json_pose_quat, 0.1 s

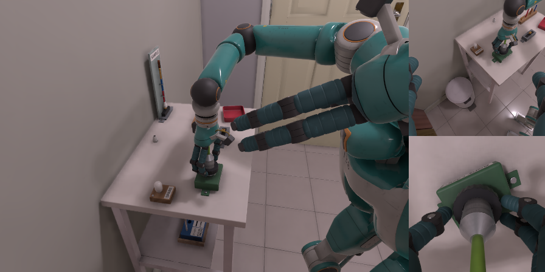R 440 -230 64, 0 0 -100, 67 75 0, 55, tips 0 -38 145, 12 35 147, -12 35 147. L 383 106 423, 43 -67 -61, -87 -48 -10, 126, tips 0 75 145, 12 -74 147, -12 -74 147. Base. Camera 518 350 584, -10 -81 -58, -99 15 -4
{"right": {"position": [0.440, -0.230, 0.064], "rotation": [0.002, -0.356, -0.935, 0.000], "gripper": 0.055, "thumb": [0.000, -0.038, 0.145], "index": [0.012, 0.035, 0.147], "middle": [-0.012, 0.035, 0.147]}, "left": {"position": [0.383, 0.106, 0.423], "rotation": [0.186, 0.760, -0.475, 0.402], "gripper": 0.126, "thumb": [0.000, 0.075, 0.145], "index": [0.012, -0.074, 0.147], "middle": [-0.012, -0.074, 0.147]}, "base": [0.000, 0.000, 0.000]}

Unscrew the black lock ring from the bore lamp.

{"right": {"position": [0.440, -0.230, 0.078], "rotation": [0.002, -0.388, -0.922, 0.004], "gripper": 0.056, "thumb": [0.000, -0.037, 0.145], "index": [0.012, 0.036, 0.147], "middle": [-0.012, 0.037, 0.147]}, "left": {"position": [0.383, 0.105, 0.424]}}
